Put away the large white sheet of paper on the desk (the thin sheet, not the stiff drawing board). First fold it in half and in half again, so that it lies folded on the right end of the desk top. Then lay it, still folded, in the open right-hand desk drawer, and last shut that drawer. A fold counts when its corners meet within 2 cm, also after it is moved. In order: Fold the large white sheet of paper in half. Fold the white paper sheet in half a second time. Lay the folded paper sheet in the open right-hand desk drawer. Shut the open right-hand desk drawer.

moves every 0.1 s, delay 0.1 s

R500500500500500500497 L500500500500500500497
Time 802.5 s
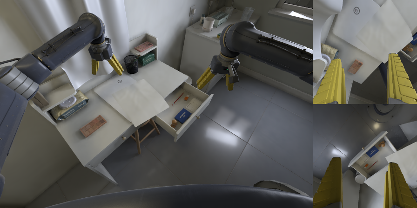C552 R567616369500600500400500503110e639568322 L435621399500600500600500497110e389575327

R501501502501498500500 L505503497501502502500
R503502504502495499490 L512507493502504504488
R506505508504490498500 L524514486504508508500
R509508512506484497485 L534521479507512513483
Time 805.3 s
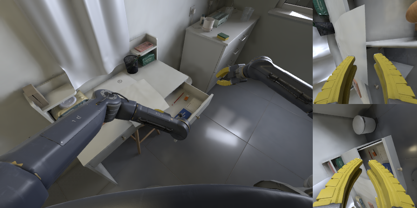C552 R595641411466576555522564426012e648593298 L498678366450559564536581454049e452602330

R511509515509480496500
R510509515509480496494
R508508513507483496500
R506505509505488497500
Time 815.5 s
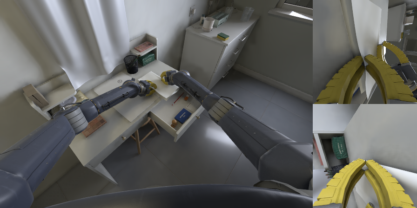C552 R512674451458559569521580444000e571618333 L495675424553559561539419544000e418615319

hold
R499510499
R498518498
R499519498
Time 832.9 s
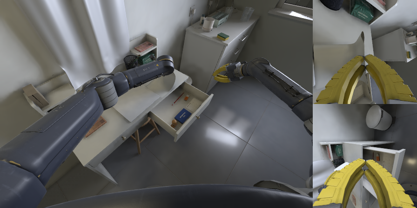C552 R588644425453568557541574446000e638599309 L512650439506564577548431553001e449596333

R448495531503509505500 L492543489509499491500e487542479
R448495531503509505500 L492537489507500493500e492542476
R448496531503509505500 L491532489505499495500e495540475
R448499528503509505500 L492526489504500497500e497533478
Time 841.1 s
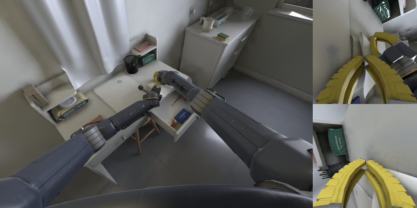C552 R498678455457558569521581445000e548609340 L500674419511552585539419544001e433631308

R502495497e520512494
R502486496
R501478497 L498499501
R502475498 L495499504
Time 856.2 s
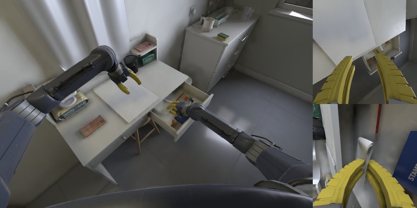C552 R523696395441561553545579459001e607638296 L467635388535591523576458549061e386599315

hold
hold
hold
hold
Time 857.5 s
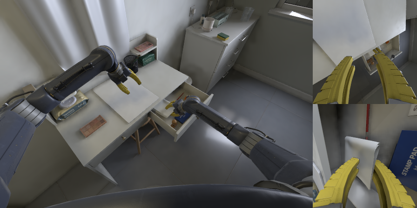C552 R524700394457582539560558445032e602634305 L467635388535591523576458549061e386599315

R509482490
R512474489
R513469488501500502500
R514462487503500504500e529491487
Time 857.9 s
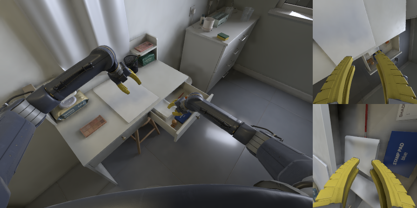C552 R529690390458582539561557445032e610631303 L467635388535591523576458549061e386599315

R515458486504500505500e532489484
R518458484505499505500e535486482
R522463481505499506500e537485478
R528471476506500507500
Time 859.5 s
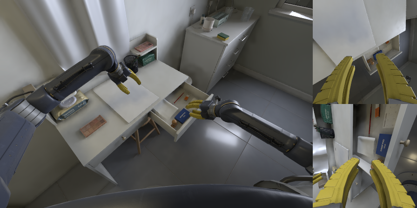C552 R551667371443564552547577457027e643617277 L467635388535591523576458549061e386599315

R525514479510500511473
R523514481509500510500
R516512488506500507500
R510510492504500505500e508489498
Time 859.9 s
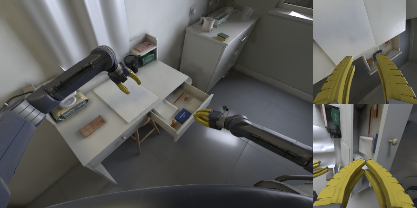C552 R560672364435550558537587466000e650611269 L467635388535591523576458549061e386599315

R507509493504500504500e508484508
R508513493504501504500e509475522
R509523497e504480530
R506534498502500501500
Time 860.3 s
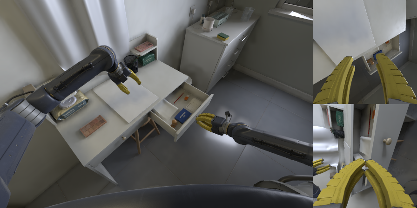C552 R564679361434543561532590471000e653603276 L467636388535591523576458549061e386599315

R498539501
R494539503
R492533506
R491526508
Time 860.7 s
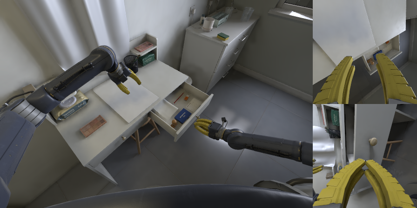C552 R562694363433542561531591472000e646609283 L467635388535591523576458549061e386599315

R492518508
R495511505
R498505503
hold
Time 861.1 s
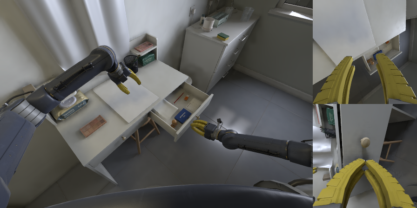C552 R559699365433542561532591472000e642613286 L467635388535591523576458549061e386599315

R500500500
hold
hold
hold
R499500502
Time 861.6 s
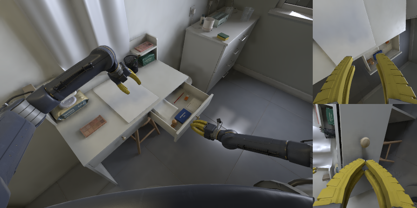C552 R559699365433543561532591472000e642613286 L467635388535591523576458549061e386599315

R497500504
R493500507
R489500510
R483500515
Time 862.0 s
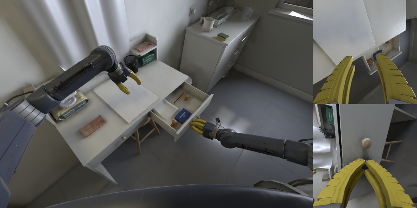C552 R558700367433543561532590471000e641614287 L467635388535591523576458549061e386599315

R475499523500500501500
R468499530e477513522
R464499533e473514524 L500500500
R460499537e469515526
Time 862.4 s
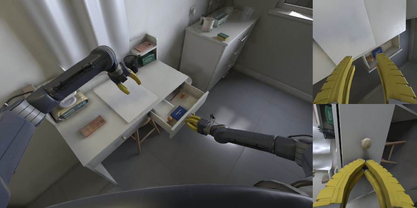C552 R548700376433542561531591472000e634619293 L467635388535591523576458549061e386599315

R458499539e465515528
R457499540e463513530 L499500501
R458499540e461510532
R459499539e460506533
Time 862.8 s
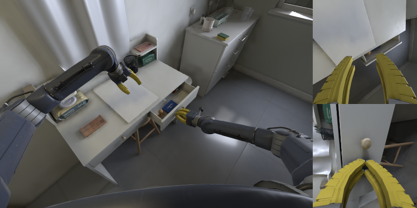C552 R532700390433542561531591472000e620624304 L467635388535591523576458549061e386599315

R461499536e461503532 L500501500
R467499531e466500528
R474499525e471499523
R479499520e476498519
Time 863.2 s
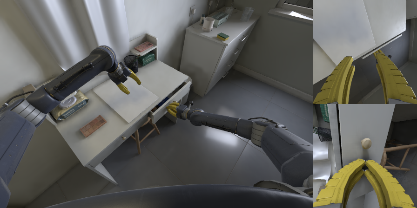C552 R520700401433542561531591472000e607624314 L467635388535591523576458549061e386599315

R482499518e479498516
R485499514e483498513
R489499511
hold
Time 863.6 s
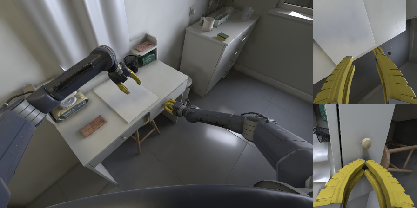C552 R515700405433542561531591472000e602623319 L467635388535591523576458549061e386599315

R495499506
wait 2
R495499506
R494499506
R493499507
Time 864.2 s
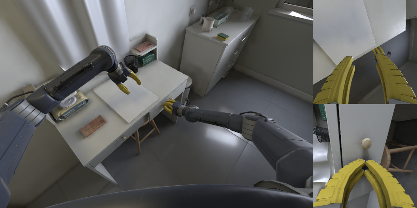C552 R515700406433542561531591472000e601623319 L467635388535591523576458549061e386599315

R493499507
R493499507
R493499507
R493499507
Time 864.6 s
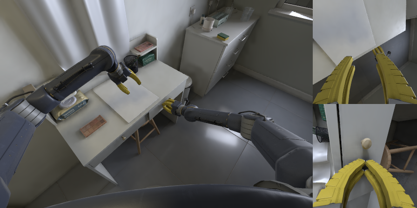C552 R514700407433542561531591472000e600623320 L467635388535591523576458549061e386599315

R493499507
R494499507
R494499507
R494499507
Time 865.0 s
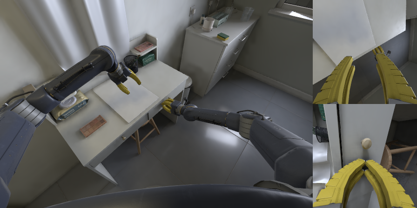C552 R513699408433542561531591472000e599622321 L467635388535591523576458549061e386599315

R493499507
R493499507
R493499507
R493499507
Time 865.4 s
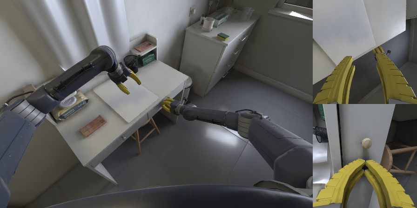C552 R512700409433542561531591472000e597622322 L467635388535591523576458549061e386599315

R493499507
R493499508
R492499508
R500500500500500500500
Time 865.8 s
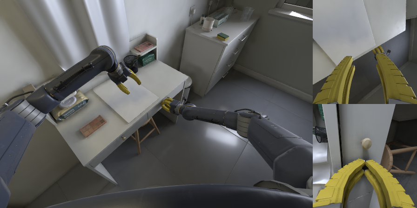C552 R511700409432542561531591472000e597622322 L467635388535591523576458549061e386599315

hold
R499500501
hold
R498499502
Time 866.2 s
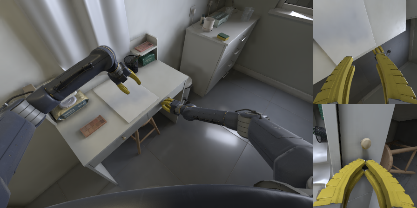C552 R512700409433542561531591472000e597622322 L467636388535591523576458549061e386599315

L500500500
hold
R501498499
R505497496500501500510 L500500500
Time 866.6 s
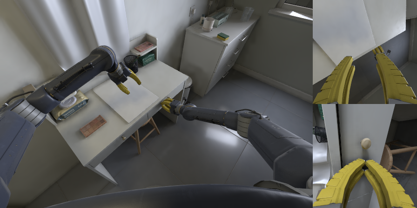C552 R512700409433542561531591472000e598622321 L467636388535591523576458549061e386599315

R512497489500500500509
R520497482500500500519
R526493480499500499500
R528488478498500498534
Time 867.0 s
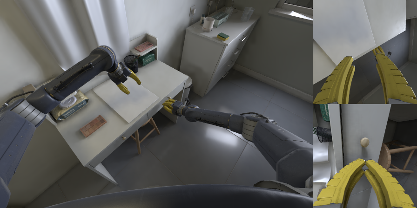C552 R517698403433543561532590471009e607624314 L467636388535591523576458549061e386599315

R531479481497500497500
R533473483495500495540
R533470485494500495532
R532470486495499495526
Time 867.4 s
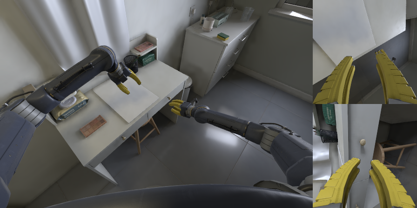C552 R531689396436550559537587466041e623623302 L467635388535591523576458549061e386599315

R526475489496499495500
R518482492497500496500
R509490495498500498500
hold
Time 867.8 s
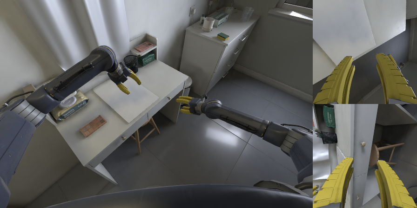C552 R541680392440557556542582462062e632617299 L467636388535591523576458549061e386599315

hold
hold
hold
hold
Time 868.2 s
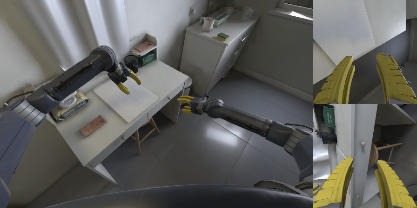C552 R541679392440557555543582462062e632616299 L467636388535591523576458549061e386599315

hold
hold
hold
hold
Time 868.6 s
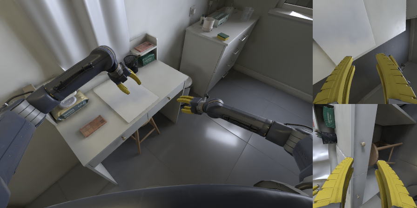C552 R541679392440557555543582462062e632616299 L467636388535591523576458549061e386599315

hold
hold
hold
hold
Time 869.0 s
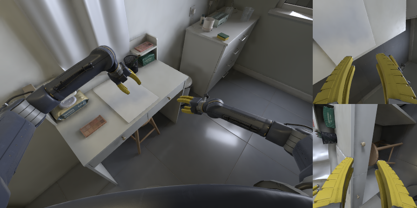C552 R541679392440557555543582462062e632616299 L467635388535591523576458549061e386599315

done
